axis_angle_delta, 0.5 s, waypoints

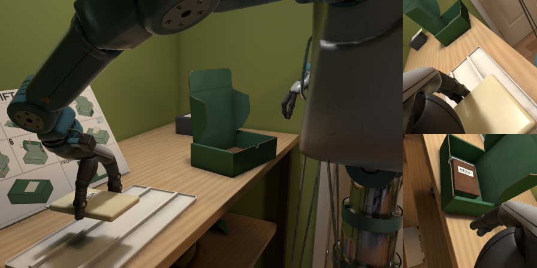R 325 -382 943, -12 -13 -98, 67 72 -17, 96, tips 15 -12 123, 22 107 124, 4 107 125. L 373 457 896, 0 1 -100, -28 96 1, 91, tips 15 4 124, 21 -101 125, 4 -101 126. Base. Camera -159 844 1181, 59 -77 -24, -80 -61 0

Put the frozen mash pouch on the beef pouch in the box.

right position: 0.0 0.0 0.0; thumb: 0.0 0.1 0.0; index: 0.0 0.0 0.0; middle: 0.0 0.0 0.1
left position: 0.3 -19.2 1.6; rotation: -0.06 -0.03 1.00 9.3; gripper: 7.6; thumb: 0.1 -2.3 0.2; index: 0.0 1.5 0.3; middle: 0.0 0.7 0.0
